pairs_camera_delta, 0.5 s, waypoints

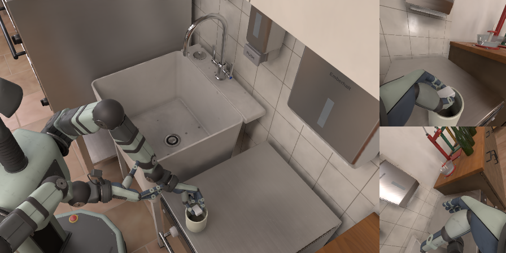R -121 145 1007, 63 -58 51, 70 71 -7, 81, tips 13 -10 103, 18 89 104, 3 90 105, -11 90 102. L 25 295 1212, 34 94 -4, -91 32 -28, 12, tips 13 -24 104, 12 -58 106, 5 -38 53, -9 -36 48. Camera 1941, 1 -65 -76

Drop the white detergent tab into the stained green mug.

R: position x=+0 y=+0 z=+0 | L: position x=+1 y=+0 z=+1 grip=+2 thumb thumb_x=+0 thumb_y=+1 thumb_z=+0 index index_x=+0 index_y=-1 index_z=+0 middle middle_x=+0 middle_y=+0 middle_z=+0 ring ring_x=+0 ring_y=+0 ring_z=+0
